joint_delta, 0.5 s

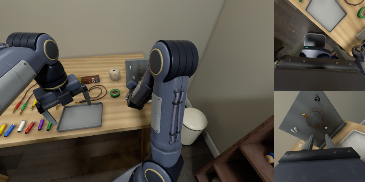R joints -9 19 -32 131 -153 56 22, 467 -455 76, 71 -66 -24, -62 -43 -65, 40. L joints -58 32 -13 70 -7 93 46, 371 -68 218, 0 0 -100, 0 -100 0, 110. Torso joints 352. Camera 32 -57 569, 52 -48 -70, -68 -73 0

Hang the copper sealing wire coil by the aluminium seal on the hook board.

R469448504559528528466500
